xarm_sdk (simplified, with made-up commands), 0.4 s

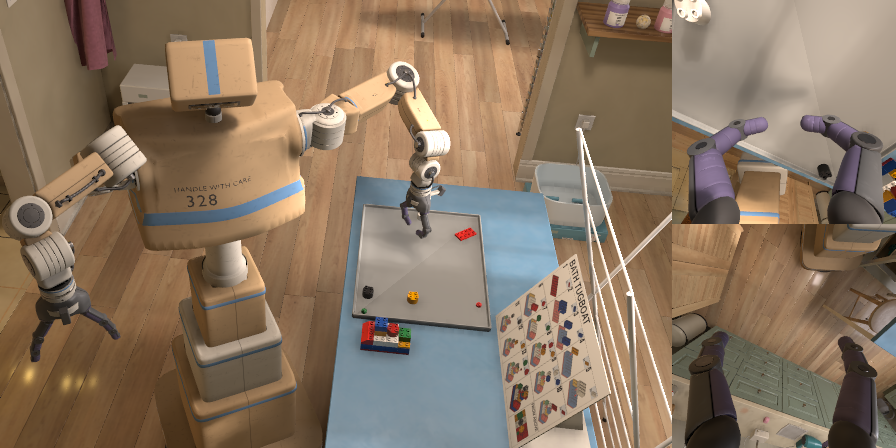R 406 -393 367, 0 0 -100, 0 100 0, 126, tips 0 -74 146, 0 74 147. L 81 553 96, -1 -1 -100, 99 11 -1, 34, tips 0 26 130, 0 -25 130. Base. Camera 1354 -312 1431, -68 33 -66, 40 92 5
right.set_servo_cartesian([405.7, -393.4, 367.5, -180.0, -0.1, -180.0])
right.set_gripper_position(850)
right.move_thumb(0.0, -74.4, 146.1)
right.move_index(0.0, 73.7, 146.7)
left.set_servo_cartesian([80.5, 552.7, 96.2, -179.5, 0.5, 96.1])
left.set_gripper_position(229)
left.move_thumb(0.0, 25.7, 129.8)
left.move_index(0.0, -24.9, 130.2)
base.move(0.0, 0.0, 0.0)

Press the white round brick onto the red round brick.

right.set_servo_cartesian([405.7, -393.1, 367.8, -180.0, 0.0, -180.0])
right.move_index(0.0, 73.6, 146.8)
left.set_servo_cartesian([3.2, 620.1, 76.5, -180.0, 0.2, 93.1])
left.set_gripper_position(232)
left.move_thumb(0.0, 25.5, 129.2)
left.move_index(0.0, -24.4, 130.1)
